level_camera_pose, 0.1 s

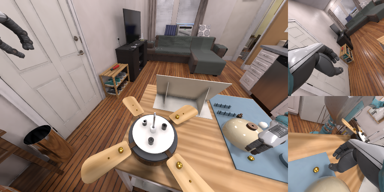R 484 440 178, 1 100 -1, -95 1 -31, 28, tips 15 25 125, 21 68 125, 4 68 125. L -388 78 334, -1 94 34, 5 34 -94, 26, tips 15 -26 124, 21 -68 125, 5 -68 125. Base. Head 0 39. Camera 544, 0 63 78, 100 0 0
R621610295501600499405501469028t500500500i500500500m500500500 L403520333499594534505534406026t500500500i500500500m500500500 B500500500 E500500

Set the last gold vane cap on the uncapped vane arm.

R629616295502600499406502467028m500501501 Li500499500m500501500
